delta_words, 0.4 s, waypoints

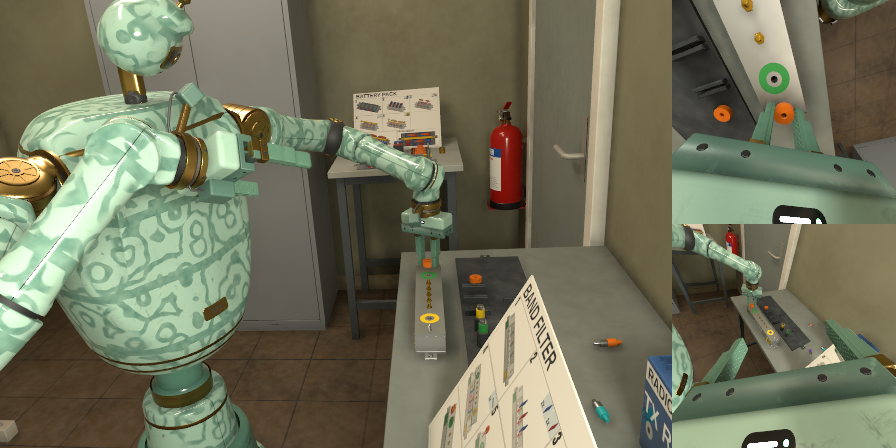R -104 192 757, 70 36 62, 71 -42 -56, 110. L 166 556 1236, 0 100 1, -78 0 62, 25. Camera 1469, -3 34 94, 100 10 0

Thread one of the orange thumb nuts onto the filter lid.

R right 0 tipaway 0 L down 1 cw 43 close 25
